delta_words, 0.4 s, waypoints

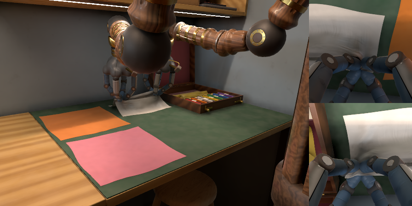R 14 266 1101, -14 98 11, -98 -16 11, 9, tips 0 -16 176, 12 -1 175, -1 13 175, -11 1 174. L -131 267 989, 0 97 22, -14 22 -97, 6, tips 0 15 176, 12 0 175, 0 -11 174, -13 -1 175. Base. Camera 324, 1 28 96, 100 -3 0

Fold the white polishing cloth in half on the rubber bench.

R up 4 near 1 tipaway 1 tipleft 1 close 9t500504498i495501497m501493496r502500498 L right 1 up 4 near 1 tipaway 1 tipleft 1 close 6t500497499i495500497m500504498r505501498 B500500500
